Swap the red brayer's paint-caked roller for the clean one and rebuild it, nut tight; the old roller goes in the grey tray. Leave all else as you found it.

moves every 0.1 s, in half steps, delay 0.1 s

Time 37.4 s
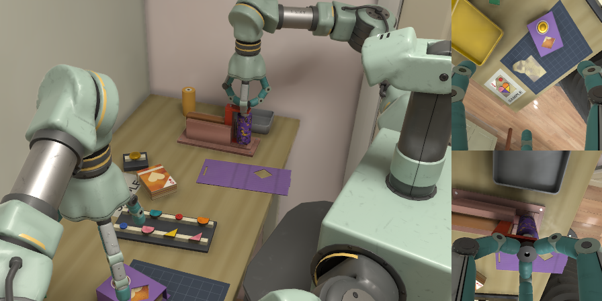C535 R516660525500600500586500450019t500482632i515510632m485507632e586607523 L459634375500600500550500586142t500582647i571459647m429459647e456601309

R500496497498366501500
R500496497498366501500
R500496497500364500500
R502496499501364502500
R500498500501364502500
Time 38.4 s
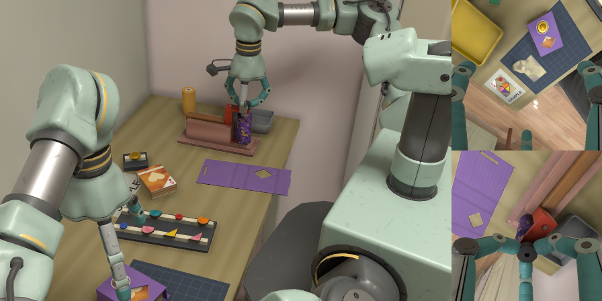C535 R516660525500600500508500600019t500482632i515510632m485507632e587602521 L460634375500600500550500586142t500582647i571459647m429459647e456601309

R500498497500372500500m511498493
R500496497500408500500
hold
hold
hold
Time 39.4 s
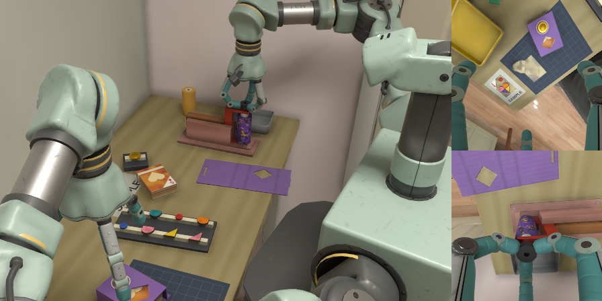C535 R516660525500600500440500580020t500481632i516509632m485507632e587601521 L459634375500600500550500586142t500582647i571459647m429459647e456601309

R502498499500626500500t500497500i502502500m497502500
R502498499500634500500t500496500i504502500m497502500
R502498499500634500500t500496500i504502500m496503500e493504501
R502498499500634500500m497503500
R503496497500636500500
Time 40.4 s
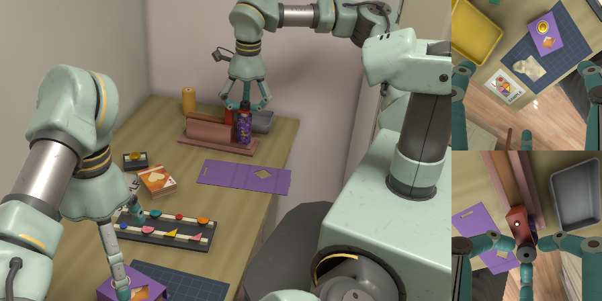C535 R516660525500600500594500533033t500475632i521512632m479512632e587605522 L459634375500600500550500586142t500582647i571459647m429459647e457601309

R500498497500636500500
R500498497500636500500
R502498499500634500500
R502498499500634500500
R503496497499636498500
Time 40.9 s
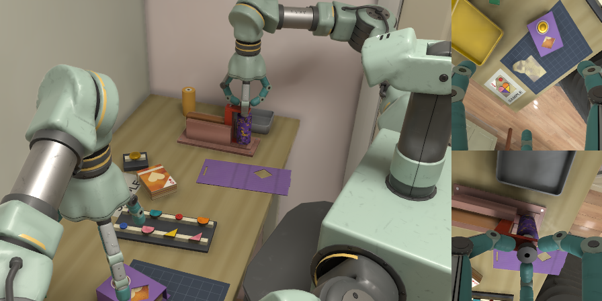C535 R516660525500600500578501438033t500475632i521512632m479512632e586608523 L459634375500600500550500586142t500582647i571459647m429459647e457601309

R503496497499636498500
R502496499500636500500e494508502
R502498499500634500500
R502498499500634500500
R502498499500636500500
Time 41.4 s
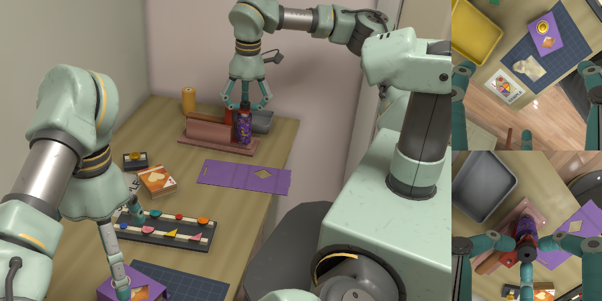C535 R516660525500600500489500401033t500475632i521512632m479512632e586610524 L459634375500600500550500586142t500582647i571459647m429459647e456600309

R502498499500636500500
R502498499500636500500
R502498499499634498500
R503498497499634498500
R500496497500636500500
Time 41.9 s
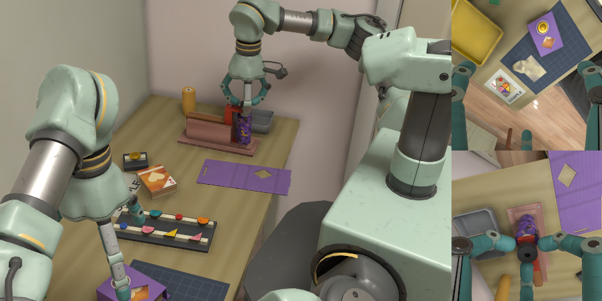C535 R516660525500600500410500456033t500475632i521512632m479512632e586614525 L459634375500600500550500586142t500582647i571459647m429459647e456601309

R500498497502628499500
R502496499500590500500
R502498499500548500500
hold
hold
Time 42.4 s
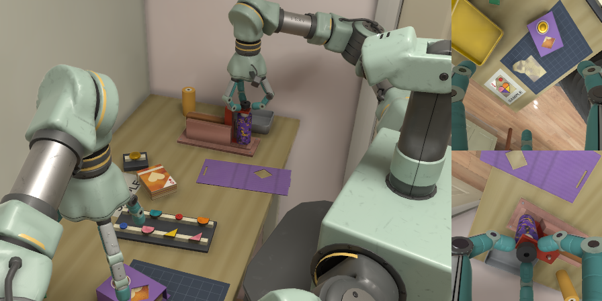C535 R516660525500600500406500533033t500475632i521512632m479512632e585617525 L459634375500600500550500586142t500582647i571459647m429459647e456601309

hold
R503496497500496500500t500505500i497498500m503498500
R503494497t500506500i496497500m504498500
R503494497500496500500m504498500
R502496499500496500500t500503500i496498500m504498500
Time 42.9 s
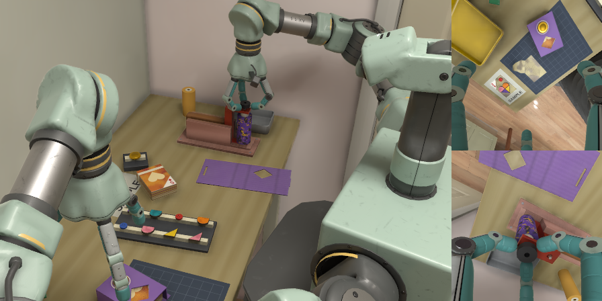C535 R516660525500600500406500534027t500479632i519511633m481511632e585617525 L459634375500600500550500586142t500582647i571459647m429459647e456601309

R502498499500486500500t500503500i496498500m504498500
R502498499500468500500i500501500m500501500
R502498499500432500500t500500499i497498498m503499498
R502498499500398500500t500503497i493495495m507496495
R500498497500376500500t500505496i489493493m511494493e499478496
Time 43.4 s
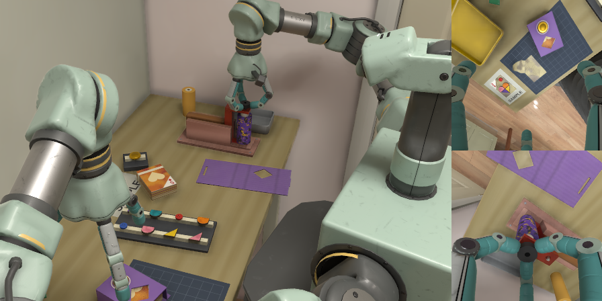C535 R516660525500600500401500516022t500482632i517510633m483510633e585616525 L459634375500600500550500586142t500582647i571459647m429459647e456601309

R500496497501368502500t500506496
R500496497501366502500
R503496497500364500500i491494494
R502496499500364500500
R502496499500364500500
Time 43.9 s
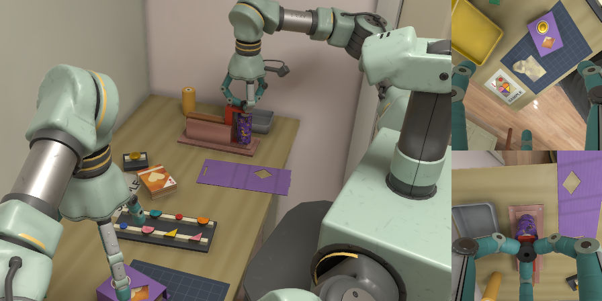C535 R516660525500600500430500428020t500482631i515509632m484508631e586612524 L459634375500600500550500586142t500582647i571459647m429459647e456600309

R502496499498366501500
R502496499500366500500
R502496499500364500500
R502496499501364502500
R500496497500364503500
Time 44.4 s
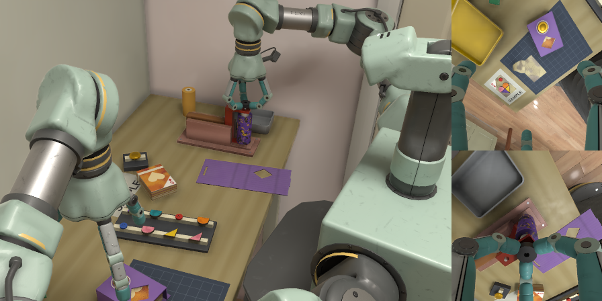C535 R516660525500600500523500403020t500482631i515509632m484508631e586609524 L459634375500600500550500586142t500582647i571459647m429459647e456601309

R500496497498366501500
R502496499500366500500
R502496499500364500500
R502496499501364502500e498482494
R500496497500364500500
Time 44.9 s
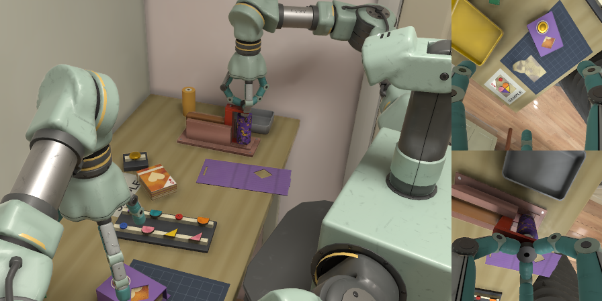C535 R516660525500600500595500468020t500482631i515509632m484508631e586606523 L459634375500600500550500586142t500582647i571459647m429459647e456601309

R500496497500364500500
R500496497500364500500
R502496499498364501500
R502496499498366501500
R502498499498366501500i492493494m510496494
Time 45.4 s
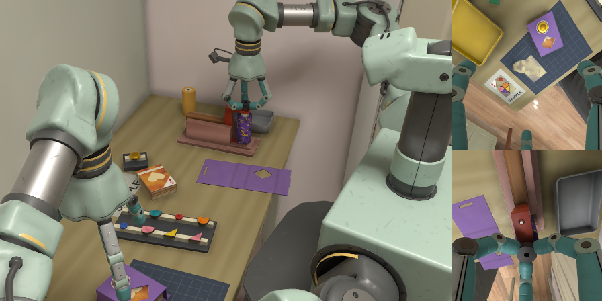C535 R516660525500600500577500563020t500482631i515509632m484508631e587603522 L459634375500600500550500586142t500582647i571459647m429459647e456601309

R502498499501366502500
R500496497501364502500
R500496497500364500500
R500496497500364500500
R502496499500372500500
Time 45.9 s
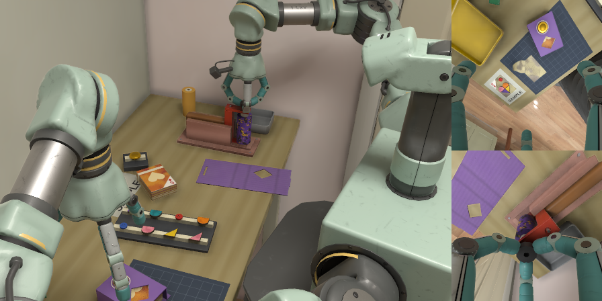C535 R516660525500600500488500599020t500482631i516508632m484508631e587602521 L459634375500600500550500586142t500582647i571459647m429459647e456601309

R502494499500410500500
R502492499500452500500
R502490499
hold
hold
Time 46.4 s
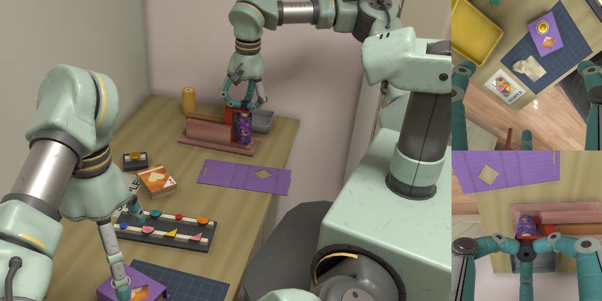C535 R516659525500600500434500575020t500482631i516508632m485508631e587600521 L459634375500600500550500586142t500582647i571459647m429459647e456601309

hold
R502498496
R502502496
hold
R502500499
hold
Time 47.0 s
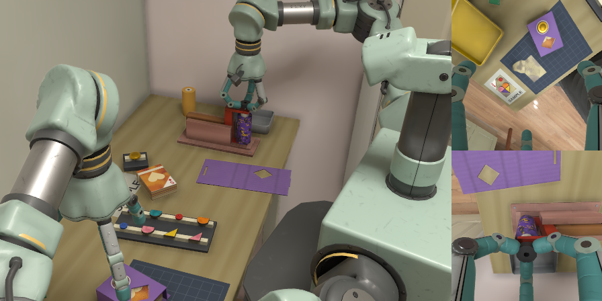C535 R516660525500600500434500575020t500482631i516508632m485508631e587600521 L459634375500600500550500586142t500582647i571459647m429459647e456601309

hold
R502498499500516500500t500503499i495497497m505498498
R502498499500536500500t500501500i499500500m501500500
R502498499500570500500t500499500i501501500m499501500
R502498499500598500500t500497500i502502500m497501500e494502500
R502500499500618500500t500496500i503502500m497502500
R502498499500628500500m497501500
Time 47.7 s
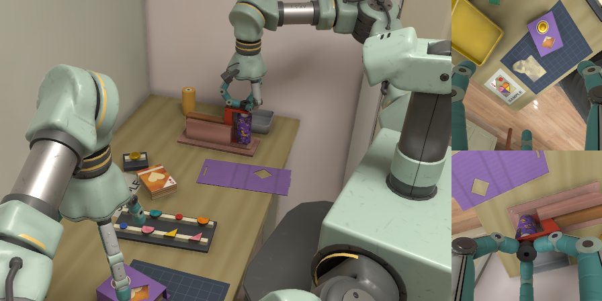C535 R516660525500600500463500593024t500480632i518509632m483510632e587601521 L459634375500600500550500586142t500582647i571459647m429459647e456601309

R503496497500630500500i503502500m498501500
R503496497500630500500t500499500m498501500
R503498497500630500500t500499500
R502498499500630500500i500501500
R502498499500630500500t500499501m499501501
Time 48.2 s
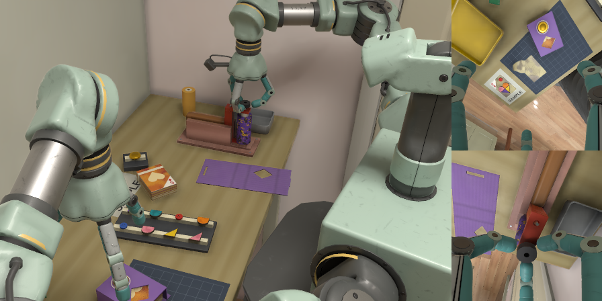C535 R516660525500600500555500584031t500477632i521511632m480511632e587603522 L459634375500600500550500586142t500582647i571459647m429459647e457601309

R502498499499630498500
R502498499500630500500
R502496499500630500500
R502498499502630499500
R503498497499630498500e493504501
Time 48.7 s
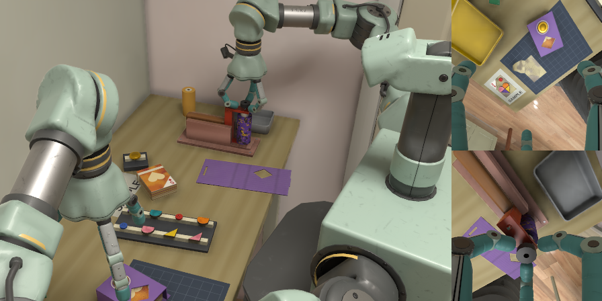C535 R516660525500600500600500502032t500476633i521512632m479512633e587606523 L459634375500600500550500586142t500582647i571459647m429459647e457601309

R502498499500630500500
R500496497500630500500
R500496497502630499500
R503498497500630500500
R502498499500630500500
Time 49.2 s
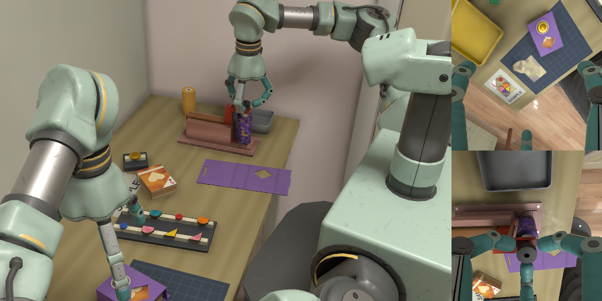C535 R516660525500600500558500419032t500476633i521512632m479512633e586607523 L459634375500600500550500586142t500582647i571459647m429459647e457601309

R502498499500630500500
R502496499500630500500
R502498499499630498500
R503498497500630500500
R502498499500630500500
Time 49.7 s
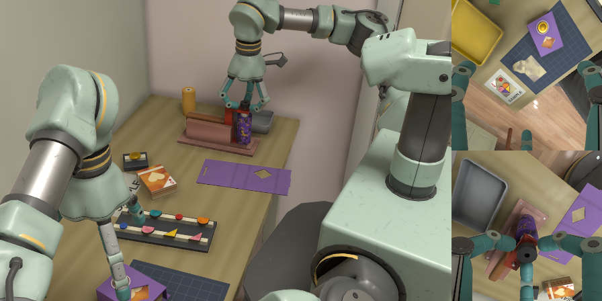C535 R516660525500600500466500406032t500476633i521512632m479512633e586611524 L459634375500600500550500586142t500582647i571459647m429459647e457601309

R502496499500628500500
R502496499500628500500
R502496499500630500500
R503498497500624500500
R502498499500588500500
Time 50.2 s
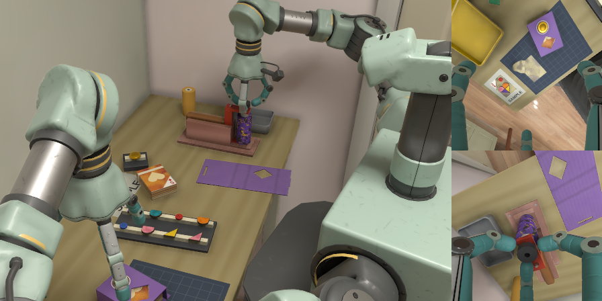C535 R516660525500600500403500474032t500476633i521512632m479512633e586614525 L459634375500600500550500586142t500582647i571459647m429459647e457601309

hold
hold
hold
hold
R502496496500498500500t500505500i497498500m504498500
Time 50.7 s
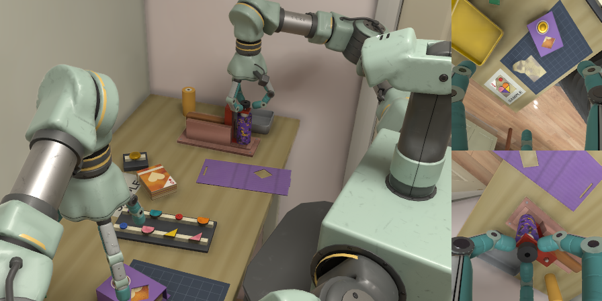C535 R516660525500600500401500513032t500476633i521512632m479512633e585616525 L459634375500600500550500586142t500582647i571459647m429459647e457601309

R502494496500496500500i496498500
Rt500505500i496498500m505497500
R502496499500496500500t500504500i496498500m505497500
R502498499500486500500t500503500i496498500m502499500
R502498499500468500500t500499499i498499499m502499498
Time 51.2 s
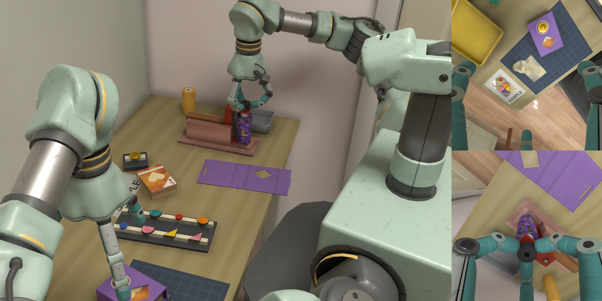C535 R516659525500600500401500510022t500482633i517510633m483510633e585616525 L459634375500600500550500586142t500582647i571459647m429459647e457601309

R502498499500436500500t500502497i495497496m506497495e497484497
R502498499500406500500t500504496i493495494m509495494
R502496499500386500500i494495495m508496495
R503496497500378500500t500504498i494496496m507497496
R503496497500376500500
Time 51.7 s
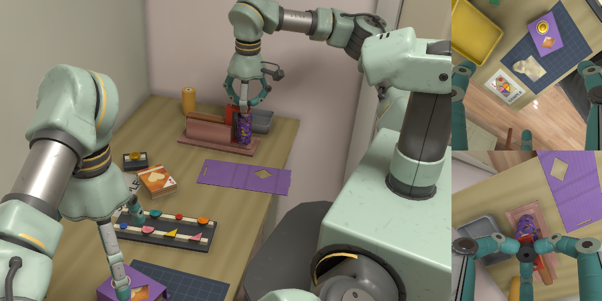C535 R516660525500600500411500454020t500482632i516509631m484508632e586613525 L459634375500600500550500586142t500582647i571459647m429459647e456601309

R503496497500376500500t500505497i493495495m508496495
R500496497498376501500t500506497i492495495m509495495
R502496499498376501500i491495495
R502496499498374501500m509495495
R502498499501374502500
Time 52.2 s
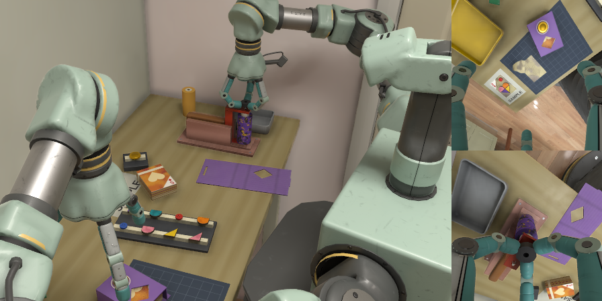C535 R516659525500600500484500401020t500482632i516509631m485509632e586610524 L459634375500600500550500586142t500582647i571459647m429459647e456601309

R502498499501376502500
R502498499501376502500
R502496499500376500500
R502496499500374500500
R502498499500374500500
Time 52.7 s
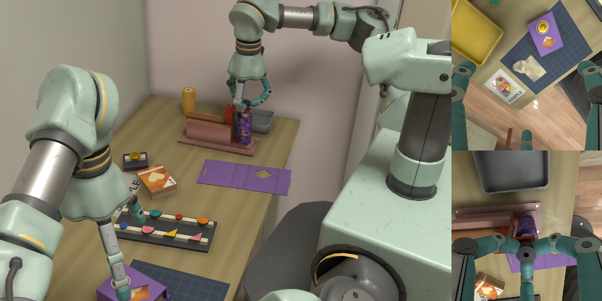C535 R516659525500600500569500428020t500482632i516509631m485509632e586608523 L459634375500600500550500586142t500582647i571459647m429459647e456601309

R502498499498376501500t500507496m508494494
R500496497498376501500
R500496497498382501500e496486495
R502494499501416502500
R502490499
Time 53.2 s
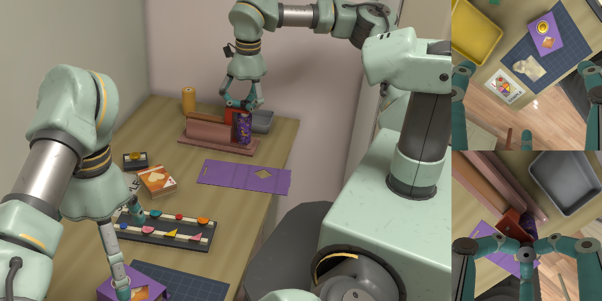C535 R516660525500600500599500510020t500482632i515509631m485508632e586605523 L459634375500600500550500586142t500582647i571459647m429459647e456601309

hold
hold
R502496499500500500500i492494495
hold
hold
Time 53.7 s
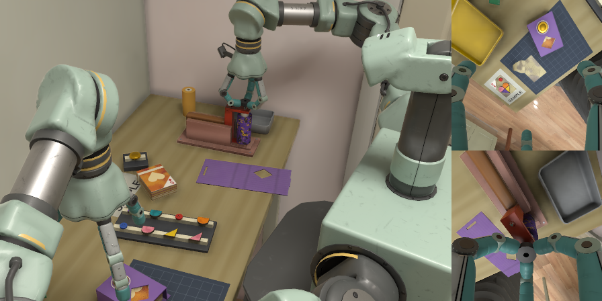C535 R516659525500600500598500522020t500482632i516509631m485508632e587604522 L459634375500600500550500586142t500582647i571459647m429459647e456601309

R502488499
R502478499
R500466497
R499460496
R488452492500508500500i492494495m507493495
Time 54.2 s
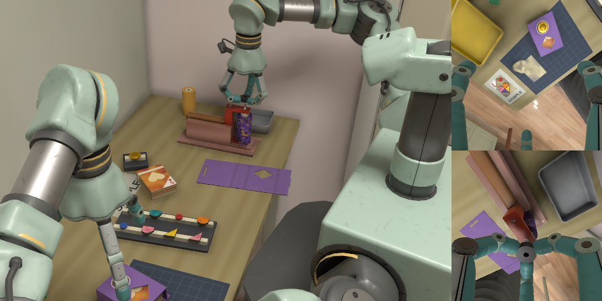C535 R516655525500600500598500522019t500482632i515509631m485508631e587603522 L459634375500600500550500586142t500582647i571459647m429459647e456601309

R473450487500516500500
R438460475500528500500
R406478465500536500500
R381492455500542500500
R373500452500544500500
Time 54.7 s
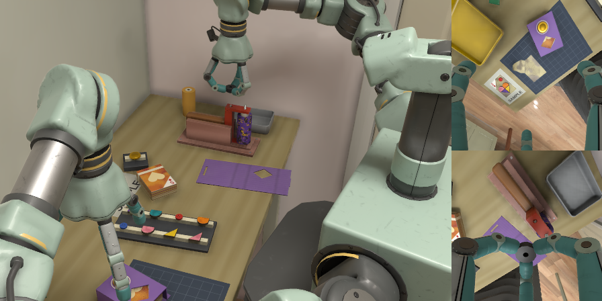C535 R504648521500600500600500505019t500481632i515509631m485508631e577597519 L460634375500600500550500586142t500582647i571459647m429459647e456601309

R373508452500544500500
R380524454500544500500
R403558462500544500500
R431590473501544502500
R463618485501544502500i493493495
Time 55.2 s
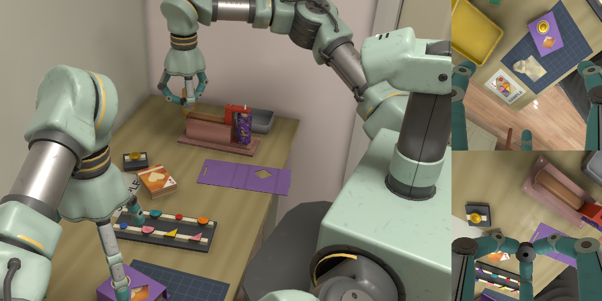C535 R478654511501600500596499472019t500481632i515509631m485508631e550599510 L459634374500600500550500586142t500582647i571459647m429459647e456601309

R486628493501544502500
R499628498501544502500
R503618500500540500500
R503592500498528501500t500505497i496496497m504496498
R504566499498516501500
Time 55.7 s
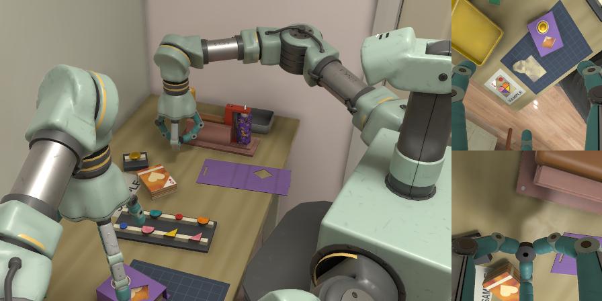C535 R475681510501600500582499443019t500481632i515508631m485508631e545615513 L459634375500600500550500586142t500582647i571459647m429459647e457601309

R504542499501508502500
R504528499
R503514500
hold
hold
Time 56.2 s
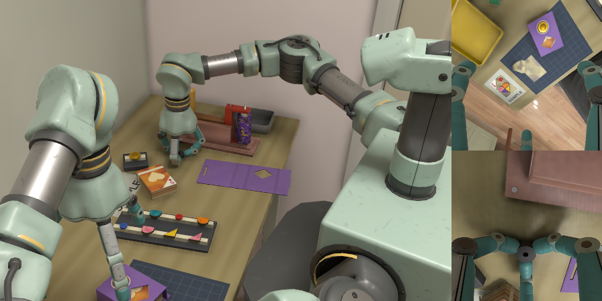C535 R475689510500600500579500439020t500481632i516508631m485508632e545622514 L459634375500600500550500586142t500582647i571459647m429459647e457601309

hold
R502496499t500505497i497496498m503497498
R502494499t500502499i499499499m501499499
Rt500499500i501500500m499500500
R502494499t500498500i502501500m498501500
R502486499500504500500t500497500i503501500m497501500
